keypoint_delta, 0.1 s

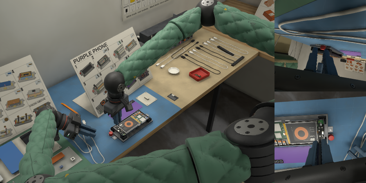R -88 917 916, 0 100 0, -59 0 -81, 9. L -196 957 881, 84 53 6, -6 0 100, 14. Base. Camera 994, 0 64 77, 100 0 0

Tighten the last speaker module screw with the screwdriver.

R500501500501499490502499511 L500500500 B500500500
